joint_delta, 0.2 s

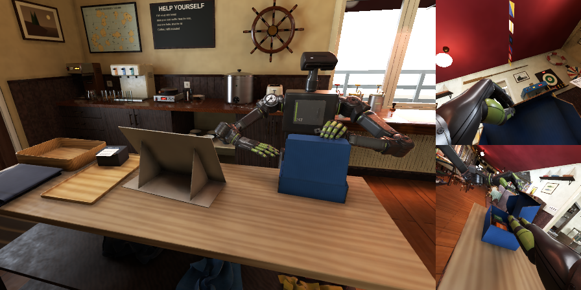R joints 45 43 -21 81 106 -82 -52, 518 -219 79, 3 45 -89, 31 85 43, 30, tips 56 104 74, 27 143 96, 4 153 102, -17 145 98, -40 122 85. L joints 57 39 -70 120 -44 -50 102, 547 27 227, 86 -45 -24, -25 2 -97, 0, tips 16 -40 124, 21 -53 125, 4 -55 126, -12 -55 122, -28 -54 110. Torso joints 322. Base. Camera 1460 -116 518, -89 -29 -36, -30 95 -1

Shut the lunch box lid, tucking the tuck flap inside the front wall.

R546492463502463502623500t501500500i500500500m500500500r500500500l500500500 L438504488517363487551501t506478490i500505498m501507497r501508497l500501500 T499 B500500500
